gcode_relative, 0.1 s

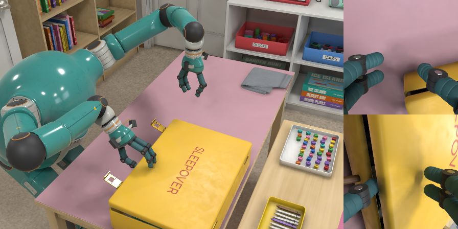R 489 -148 114, 65 -2 -76, 76 -2 65, 50, tips 0 -32 144, 12 35 147, -12 35 147. L 502 229 179, -1 0 -100, 94 -34 -1, 39, tips 0 28 146, 12 -28 147, -12 -27 146. Base. Camera 972 -975 978, -34 74 -58, 91 41 -1

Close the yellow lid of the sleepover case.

T1 G91 G1 X0.0 Y0.0 Z0.0 A0.0 B0.0 C0.0 S60.2
T2 G91 G1 X0.0 Y0.0 Z0.0 A0.0 B0.0 C0.0 S38.2
